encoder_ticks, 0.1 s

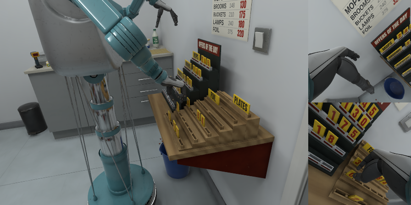R joints 41 45 -97 106 -7 -65 102, 374 -202 87, 9 -1 -100, 99 -10 9, 5, tips 15 33 124, 15 61 125, 6 43 74. L joints 48 46 -38 129 43 -101 53, 432 220 398, 0 0 -100, -100 0 0, 96, tips 15 12 123, 21 -106 124, 4 -106 125. Torso joints 542. Base. Camera 164 -1015 479, 11 90 -42, 98 -16 -9
2516,2561,948,3256,1972,1303,3213,5,15,33,124,15,61,125,6,43,74,2590,2575,1612,3514,2533,901,2654,96,15,12,123,21,-106,124,4,-106,125,542,0,0,2048

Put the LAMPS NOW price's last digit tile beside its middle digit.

2499,2546,949,3219,1954,1323,3226,4,15,32,125,15,61,125,6,43,75,2591,2575,1612,3514,2533,901,2655,96,15,12,123,21,-106,124,4,-106,125,542,0,0,2048
